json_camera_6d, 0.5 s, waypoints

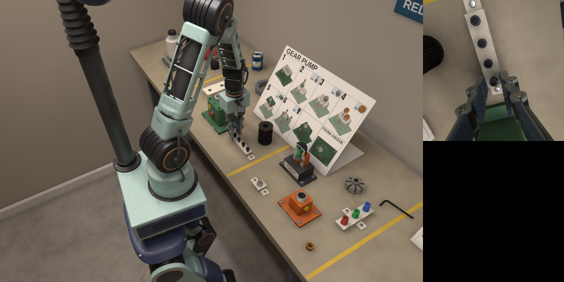R 90 -38 1301, 6 71 70, -87 38 -31, 22. Base. Camera 1805, -6 -70 -71
{"arm": {"position": [0.090, -0.038, 1.301], "rotation": [0.483, 0.598, -0.640, -0.874, 0.377, -0.307], "gripper": 0.022}, "base": [0.000, 0.000, 0.000]}

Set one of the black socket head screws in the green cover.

{"arm": {"position": [0.090, -0.037, 1.302], "rotation": [0.483, 0.598, -0.640, -0.874, 0.378, -0.306], "gripper": 0.000}, "base": [0.000, 0.000, 0.000]}
